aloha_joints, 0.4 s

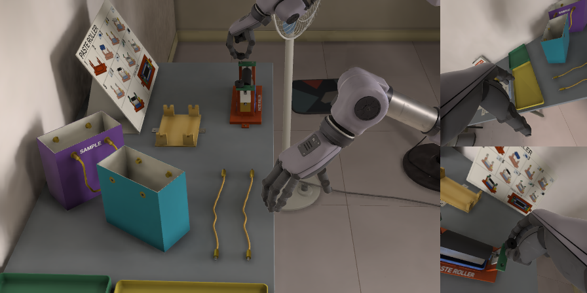R joints -35 48 97 10 -33 57, 315 -554 142, -1 0 -100, 90 -43 -1, 18, tips 15 30 124, 22 64 125, 5 61 125, -12 43 56, -28 40 51. L joints -12 18 131 12 -81 12, 400 320 287, 0 0 -100, -100 0 0, 96, tips 15 12 123, 26 -105 124, 5 -106 125, -16 -106 122, -40 -102 103. Torso joints 663. Base. Camera 697 1204 1041, -14 -81 -57, -98 19 -3
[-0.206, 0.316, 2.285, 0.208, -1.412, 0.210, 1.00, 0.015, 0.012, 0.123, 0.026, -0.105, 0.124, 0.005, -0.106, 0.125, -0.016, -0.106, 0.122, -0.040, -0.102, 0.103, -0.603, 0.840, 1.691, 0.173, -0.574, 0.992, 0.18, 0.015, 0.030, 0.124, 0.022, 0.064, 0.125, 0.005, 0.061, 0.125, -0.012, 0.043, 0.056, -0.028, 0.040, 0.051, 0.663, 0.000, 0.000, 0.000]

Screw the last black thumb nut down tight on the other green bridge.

[-0.206, 0.316, 2.285, 0.208, -1.412, 0.210, 1.00, 0.015, 0.012, 0.123, 0.026, -0.105, 0.124, 0.005, -0.106, 0.125, -0.016, -0.106, 0.122, -0.040, -0.102, 0.103, -0.579, 0.800, 1.659, 0.156, -0.561, 0.958, 0.03, 0.016, 0.050, 0.117, 0.021, 0.054, 0.122, 0.005, 0.052, 0.121, -0.012, 0.042, 0.056, -0.027, 0.040, 0.051, 0.663, 0.000, 0.000, 0.000]
